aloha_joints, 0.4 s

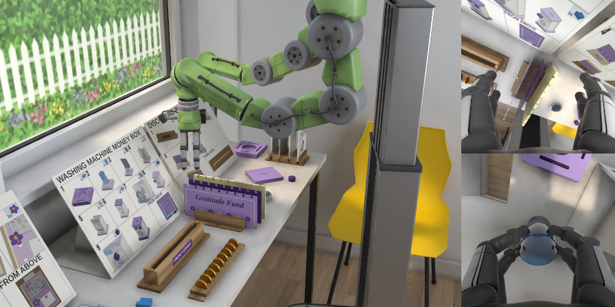R joints 36 33 17 44 37 -114 -91, 532 -522 103, 0 -1 -100, -5 100 -1, 30, tips 20 -22 145, 18 24 145, -18 30 146, -18 -30 146. L joints -19 -10 66 58 117 151 -124, 484 60 201, 0 0 -100, 18 -98 0, 126, tips 18 74 147, 18 -74 147, -18 -74 147, -18 74 147. Torso joints 787. Base. Camera 157 1512 812, 13 -92 -38, -99 -14 -1
[-0.325, -0.176, 1.148, 1.017, 2.050, 2.636, -2.160, 1.00, 0.018, 0.074, 0.147, 0.018, -0.074, 0.147, -0.018, -0.074, 0.147, -0.018, 0.074, 0.147, 0.620, 0.580, 0.293, 0.767, 0.652, -1.995, -1.584, 0.23, 0.020, -0.022, 0.145, 0.018, 0.024, 0.145, -0.018, 0.030, 0.146, -0.018, -0.030, 0.146, 0.787, 0.000, 0.000, 0.000]

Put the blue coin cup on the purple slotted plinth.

[-0.325, -0.174, 1.147, 1.017, 2.051, 2.634, -2.159, 1.00, 0.018, 0.074, 0.147, 0.018, -0.074, 0.147, -0.018, -0.074, 0.147, -0.018, 0.074, 0.147, 0.693, 0.168, 0.586, 1.067, 0.827, -2.285, -1.450, 0.11, 0.018, 0.008, 0.130, 0.019, -0.020, 0.120, -0.017, -0.019, 0.120, -0.017, 0.020, 0.119, 0.787, 0.000, 0.000, 0.000]
